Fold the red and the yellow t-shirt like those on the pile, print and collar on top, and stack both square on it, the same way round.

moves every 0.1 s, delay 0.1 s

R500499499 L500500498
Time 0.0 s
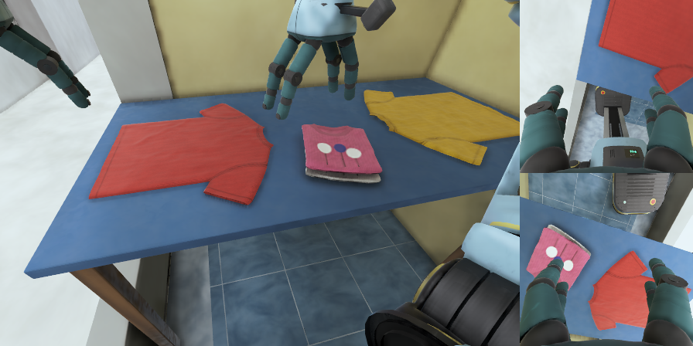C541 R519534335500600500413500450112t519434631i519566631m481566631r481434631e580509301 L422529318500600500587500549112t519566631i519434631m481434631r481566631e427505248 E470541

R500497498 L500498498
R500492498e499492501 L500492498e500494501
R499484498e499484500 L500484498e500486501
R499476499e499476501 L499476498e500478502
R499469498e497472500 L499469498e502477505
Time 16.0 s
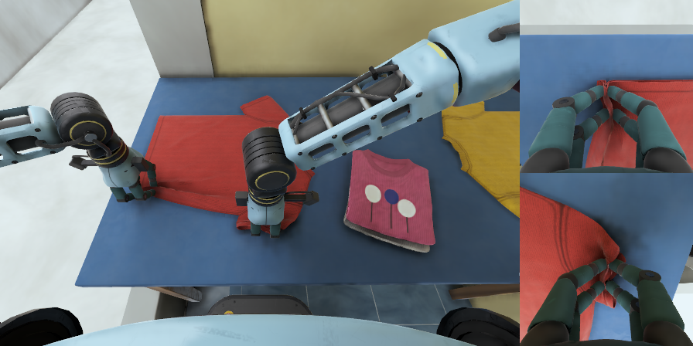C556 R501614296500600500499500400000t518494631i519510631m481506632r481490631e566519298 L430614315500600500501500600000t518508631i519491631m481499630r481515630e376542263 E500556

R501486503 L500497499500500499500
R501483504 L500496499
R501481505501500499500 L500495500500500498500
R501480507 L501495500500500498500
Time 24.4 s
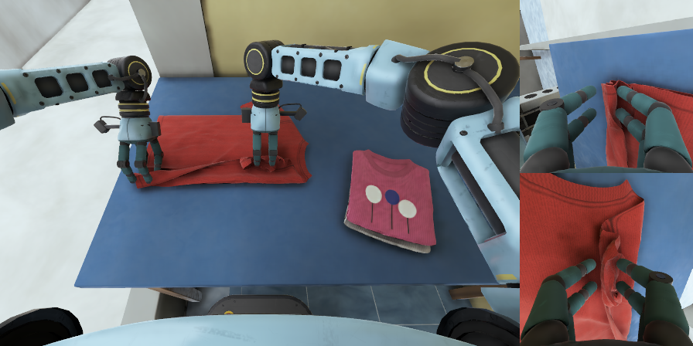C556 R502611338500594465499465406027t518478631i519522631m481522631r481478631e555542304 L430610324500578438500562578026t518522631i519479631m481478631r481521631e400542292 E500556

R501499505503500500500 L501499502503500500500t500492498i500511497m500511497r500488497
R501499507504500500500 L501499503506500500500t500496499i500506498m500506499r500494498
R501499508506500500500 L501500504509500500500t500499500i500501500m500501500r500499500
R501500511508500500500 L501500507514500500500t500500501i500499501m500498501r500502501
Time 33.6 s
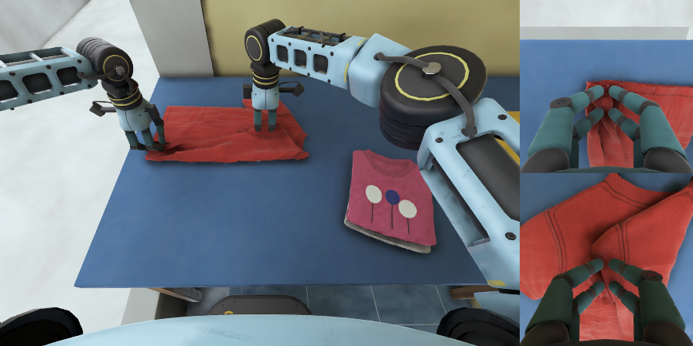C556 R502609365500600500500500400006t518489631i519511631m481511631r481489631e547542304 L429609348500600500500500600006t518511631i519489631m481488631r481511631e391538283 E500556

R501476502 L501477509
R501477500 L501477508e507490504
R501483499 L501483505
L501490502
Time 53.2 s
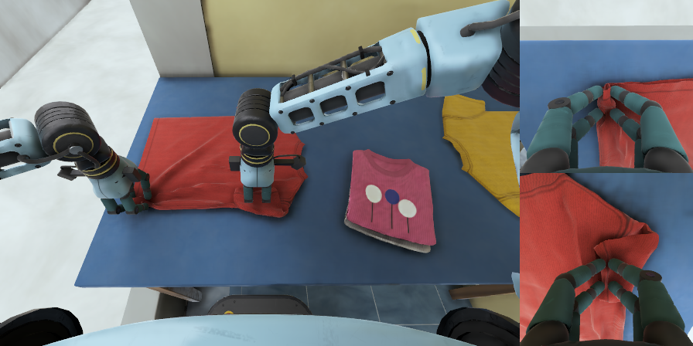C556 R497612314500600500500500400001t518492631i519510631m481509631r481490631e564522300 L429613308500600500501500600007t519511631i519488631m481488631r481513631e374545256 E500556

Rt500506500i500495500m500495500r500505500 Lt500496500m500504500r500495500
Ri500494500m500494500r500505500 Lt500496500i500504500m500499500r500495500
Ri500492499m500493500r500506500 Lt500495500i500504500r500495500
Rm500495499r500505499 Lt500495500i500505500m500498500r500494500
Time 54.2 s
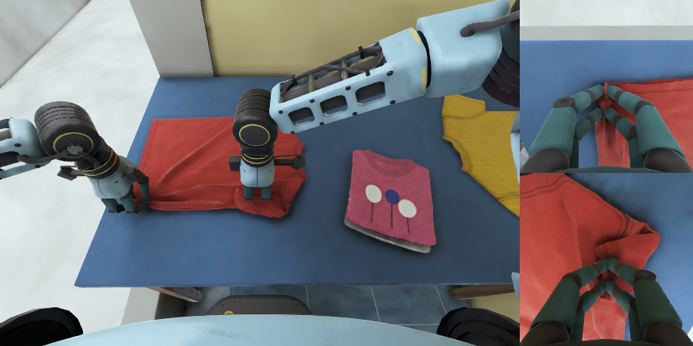C556 R497612314500600500500500400000t519498631i519507632m481504632r481495632e564522300 L429613308500600500501500600000t519506632i519490632m481489631r481504631e374545256 E500556

Lr500462467
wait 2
R500496500499500500500t500525483i500462470m500464471r500537471
R500493500497500500500t500507493i500481486m500484487r500517487
R500490501495501500500t500485499i500508497m500510498r500490498
R500489501494501500500t500481500i500518499m500520499r500480499
R499489502493501500500t500481501m500519501r500481501
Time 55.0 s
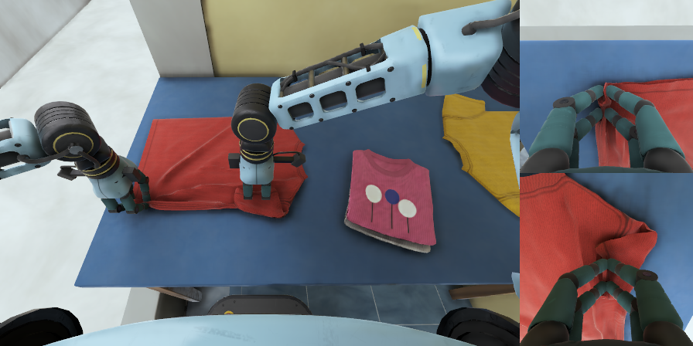C556 R497611314500600497500497400000t519494630i519507630m481506630r481494630e565523300 L429613308500600500501500600000t519506632i519490632m481489631r481504631e374545256 E500556

R499490503492500500500
R498494504490500500500
R497497504488500500500
R496500504487500500500
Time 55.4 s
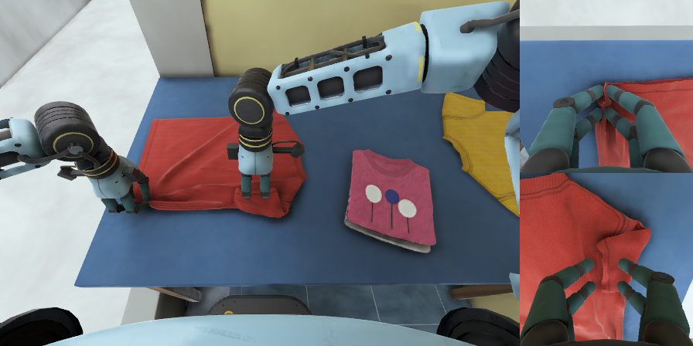C556 R496608315500599488499488401032t519476631i519524631m481524631r481476631e565525301 L429613308500600500501500600000t519506632i519490632m481489631r481504631e374545257 E500556

R496502504486500500500
R496503503488500501500
R497504502491500501500
R498505501494500500500e492510503
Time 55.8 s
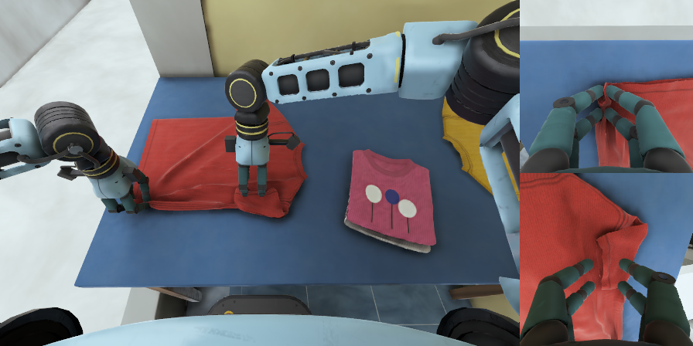C556 R495608316500596473499473404033t519475631i519525631m481525631r481475631e562531303 L429613308500600500501500600000t519506632i519490632m481489631r481504631e374545256 E500556

R499506500496500500500e492506502
R500506499497500500500
R500506499
R500505498
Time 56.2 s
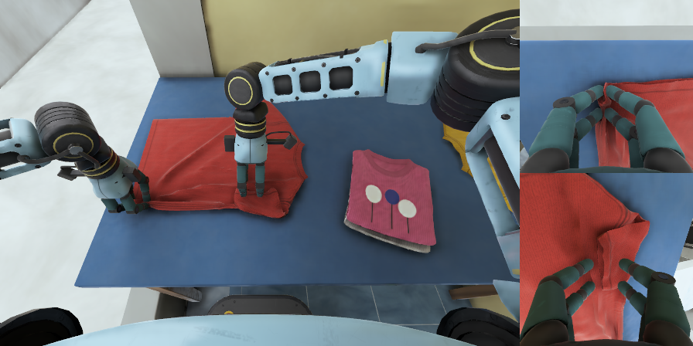C556 R494610316500594467499467406033t519475631i519525631m481525631r481475631e560534303 L429613308500600500501500600000t519506632i519490632m481489631r481504631e374545256 E500556

R500504499
R501503499500500500500
hold
R501500499
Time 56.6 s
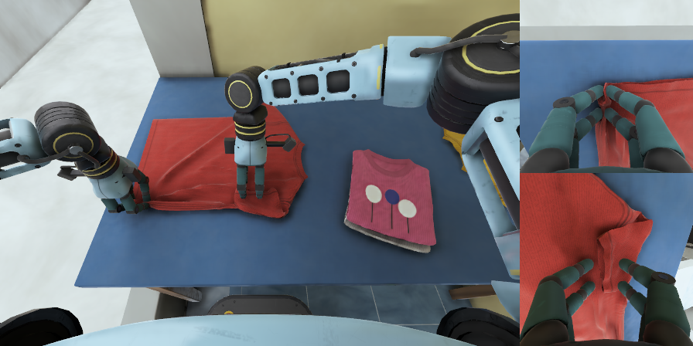C556 R494611316500594466499466406033t519475631i519525631m481525631r481475631e560535304 L429613308500600500501500600000t519506632i519490632m481489631r481504631e374545256 E500556

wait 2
R501499497
R501500495
R501500494
R501500493
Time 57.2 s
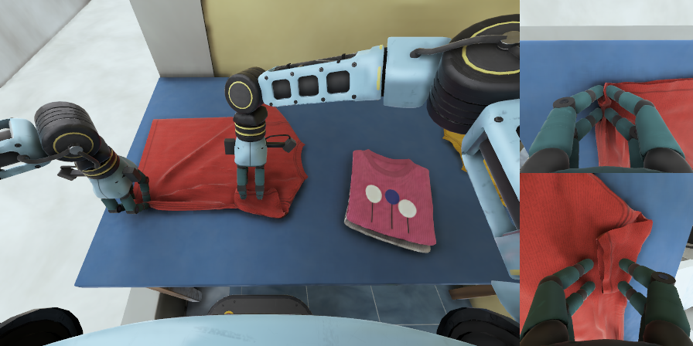C556 R494612316500594466499466406033t519475631i519525631m481525631r481475631e560535304 L429613308500600500501500600000t519506632i519490632m481489631r481504631e374545256 E500556

R501499493
R501499493
R500499493
R500500493
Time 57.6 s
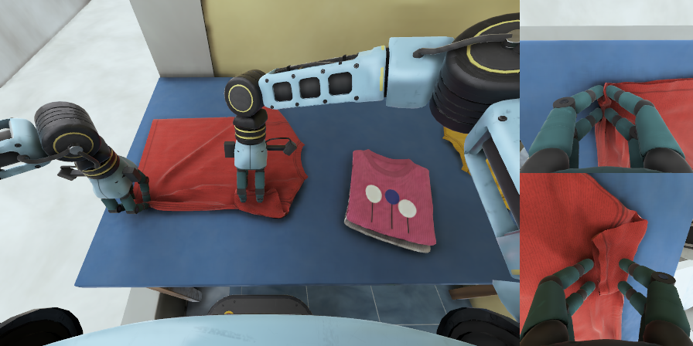C556 R494612314500594466499466406033t519475631i519525631m481525631r481475631e561534304 L429613308500600500501500600000t519506632i519490632m481489631r481504631e374545256 E500556

hold
R501500497
hold
hold
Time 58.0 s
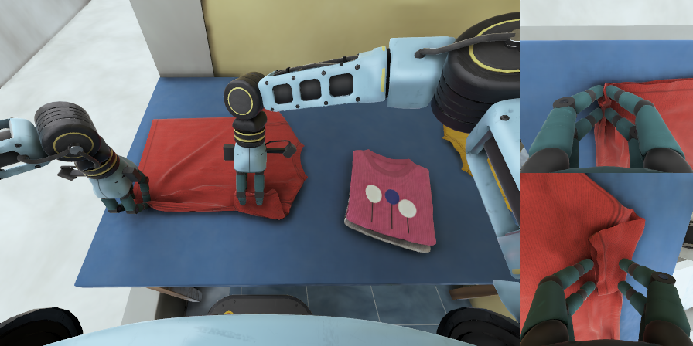C556 R494612312500594466499466406033t519475631i519525631m481525631r481475631e561534304 L429613308500600500501500600000t519506632i519490632m481489631r481504631e374545256 E500556

Rt500504500i500495500m500495500r500505500
hold
R501500499t500504500i500495500m500495500r500505500
Rt500504500i500495500m500495500r500505500
Rt500504500i500495500m500495500r500505500
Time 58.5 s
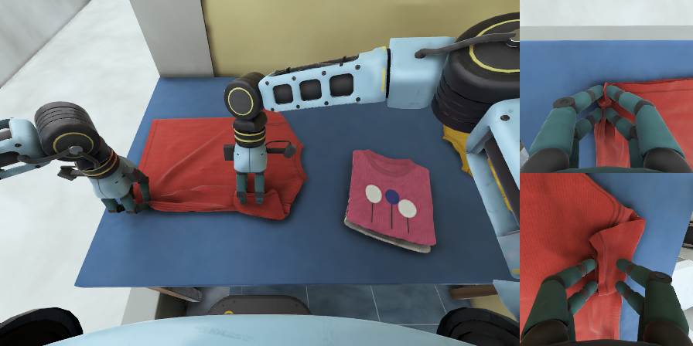C556 R494612312500594466499466406025t519479631i519520631m481520631r481479631e561534304 L429613308500600500501500600000t519506632i519490632m481489631r481504631e374545256 E500556

Rt500504500i500495500m500495500r500505500
Rt500504500i500495500m500495500r500505500
Rt500504500i500495500m500495500r500505500
Rt500504500i500495500m500495500r500505500
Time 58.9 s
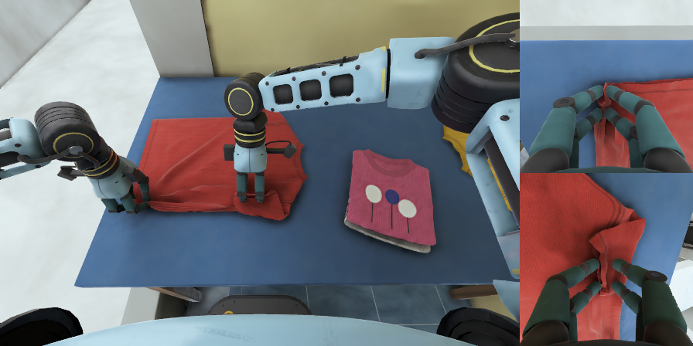C556 R494612312500594466499466406015t519484631i519515631m481515631r481485631e561534304 L429613308500600500501500600000t519506632i519490632m481489631r481504631e374545256 E500556

Rt500504500i500495500m500495500r500505500
Rt500504500i500495500m500495500r500505500
Rt500504500i500495500m500495500r500505500
Rt500504500i500495500m500495500r500505500
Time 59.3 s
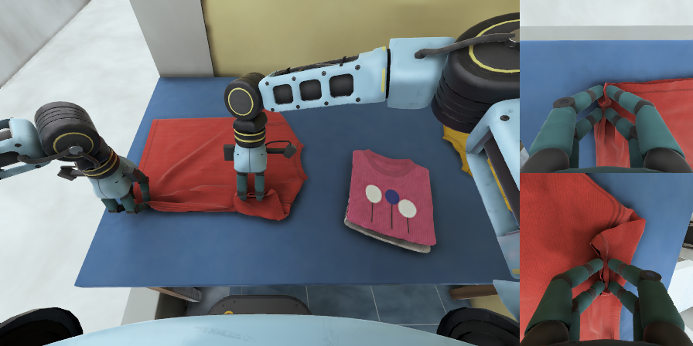C556 R494612312500594466499466406004t519489631i519509631m481509631r481490631e561534304 L429613308500600500501500600000t519506632i519490632m481489631r481504631e374545256 E500556

Rt500504500i500495500m500495500r500505500
Rt500505500i500495500m500494499r500506499
Rt500505500i500494499m500493499r500508499
Rt500506500
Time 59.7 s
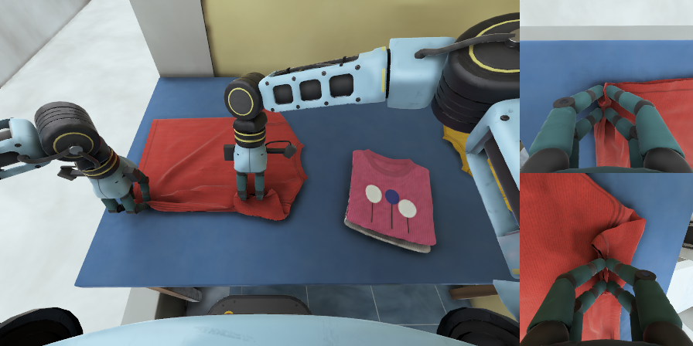C556 R494612312500594466499466406000t519492632i519507633m481507633r481492633e561534304 L429613308500600500501500600000t519506632i519490632m481489631r481504631e374545256 E500556

Rt500508499m500496498r500504498
Rt500509495i500486493m500485493r500515493
Rt500519489i500470482m500469481r500531481
Rt500527481i500458467m500457467r500542467
Rt500529480i500457464m500455463r500544463
